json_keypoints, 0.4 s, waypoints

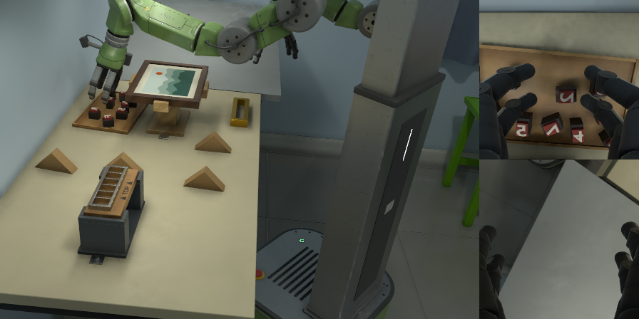R 365 -110 96, 0 -1 -100, 34 94 -1, 126, tips 18 -74 147, 18 74 147, -18 74 147, -18 -74 147. L 533 425 54, 22 17 -96, 61 -79 0, 51, tips 18 34 146, 18 -33 146, -18 -33 146, -18 33 146. Base. Camera -592 1201 672, 54 -67 -52, -74 -66 9
{"right": {"points": [365.1, -109.4, 216.4, 340.2, -178.8, 96.8, 389.5, -41.3, 96.0], "thumb": [18.4, -73.8, 146.7], "index": [18.4, 73.6, 146.7], "middle": [-18.4, 73.7, 146.7], "ring": [-18.4, -73.7, 146.7]}, "left": {"points": [507.0, 404.9, 169.4, 554.9, 397.3, 54.0, 511.6, 453.6, 54.2], "thumb": [18.4, 33.7, 146.1], "index": [18.4, -33.3, 146.4], "middle": [-18.4, -33.3, 146.4], "ring": [-18.4, 33.3, 146.4]}, "base": [0.0, 0.0, 0.000]}

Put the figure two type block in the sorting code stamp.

{"right": {"points": [365.1, -109.5, 216.3, 340.2, -178.8, 96.7, 389.5, -41.3, 96.0]}, "left": {"points": [506.4, 405.0, 151.7, 552.0, 399.5, 36.2, 513.1, 450.8, 36.3], "thumb": [18.4, 28.6, 146.1], "index": [18.4, -27.8, 146.4], "middle": [-18.4, -27.8, 146.4], "ring": [-18.4, 27.9, 146.4]}}
